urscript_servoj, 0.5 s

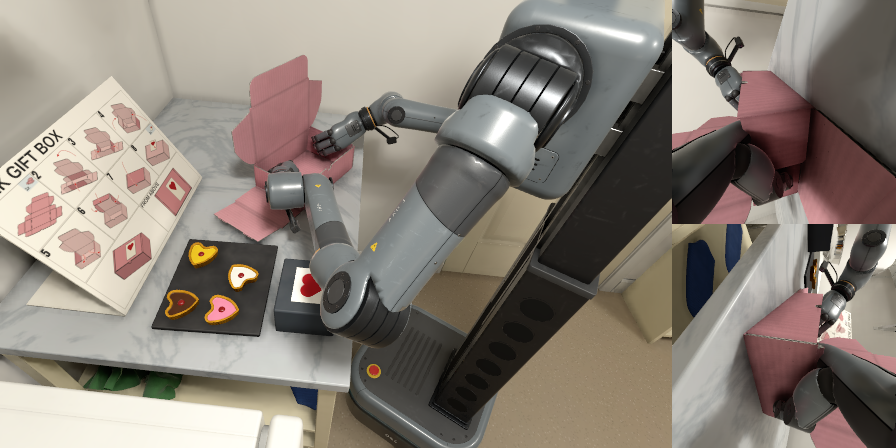R joints -8 21 -27 112 32 -37 -85, 531 -107 38, 79 -4 -61, 4 100 -1, 15, tips 15 33 122, 25 66 124, 6 63 123, -14 61 121. L joints 7 45 -45 108 37 -18 -64, 541 112 26, 79 -5 -62, 5 100 -1, 0, tips 14 -37 122, 24 -51 123, 6 -51 123, -13 -50 120. Torso joints 735. Base. Camera 33 660 646, 35 -61 -71, -84 -55 6
servoj([-0.1335, 0.3664, -0.4666, 1.9584, 0.5507, -0.6425, -1.4757]) # right
rq_move(216) # right
set_thumb([0.015, 0.033, 0.122]) # right
set_index([0.025, 0.066, 0.124]) # right
set_middle([0.006, 0.063, 0.123]) # right
set_ring([-0.014, 0.061, 0.121]) # right
servoj([0.1222, 0.7938, -0.7917, 1.8832, 0.6396, -0.3194, -1.1230]) # left
rq_move(255) # left
set_thumb([0.014, -0.037, 0.122]) # left
set_index([0.024, -0.051, 0.123]) # left
set_middle([0.006, -0.051, 0.123]) # left
set_ring([-0.013, -0.050, 0.120]) # left
set_torso([0.735])
set_base([0.000, 0.000, 0.0000])

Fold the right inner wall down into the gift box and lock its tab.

servoj([-0.1225, 0.3761, -0.4673, 1.9453, 0.5727, -0.6334, -1.4866]) # right
rq_move(255) # right
set_thumb([0.020, 0.057, 0.113]) # right
set_index([0.024, 0.049, 0.118]) # right
set_middle([0.006, 0.056, 0.121]) # right
set_ring([-0.014, 0.060, 0.121]) # right
servoj([0.1081, 0.7768, -0.7839, 1.8710, 0.6174, -0.3106, -1.1266]) # left
rq_move(252) # left
set_thumb([0.014, -0.036, 0.122]) # left
set_index([0.024, -0.053, 0.124]) # left
set_middle([0.006, -0.052, 0.123]) # left
set_ring([-0.013, -0.052, 0.120]) # left
set_torso([0.734])
set_base([0.000, 0.000, -0.0001])
